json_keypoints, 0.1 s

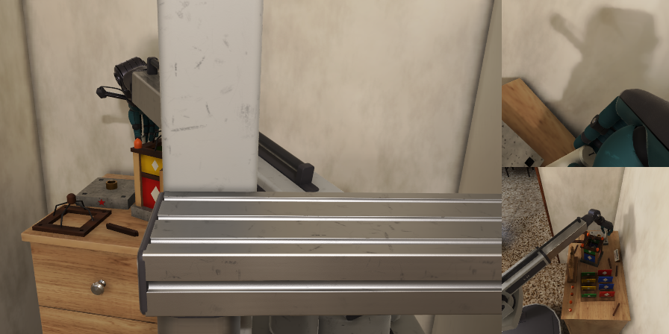R 825 401 1120, -1 -2 -100, 100 -6 -1, 15, tips 16 31 122, 21 61 122, 4 61 123, -12 56 120, -28 57 107. Base. Camera -491 160 1492, 94 -6 -33, -5 -100 3
{"arm": {"points": [826.4, 402.9, 1239.7, 807.6, 401.9, 1120.0, 842.3, 399.9, 1119.6], "thumb": [15.6, 30.8, 121.9], "index": [21.1, 60.5, 122.4], "middle": [4.4, 60.6, 123.2], "ring": [-12.3, 55.6, 119.5], "little": [-27.8, 57.2, 107.4]}, "base": [0.0, 0.0, 0.000]}

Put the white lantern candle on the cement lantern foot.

{"arm": {"points": [809.8, 451.8, 1237.7, 797.8, 449.5, 1117.9, 817.8, 451.8, 1117.6], "thumb": [15.5, 40.9, 118.7], "index": [20.5, 56.2, 121.3], "middle": [4.7, 53.6, 120.3], "ring": [-12.3, 55.5, 119.5], "little": [-27.8, 57.1, 107.4]}, "base": [0.0, -0.1, 0.000]}
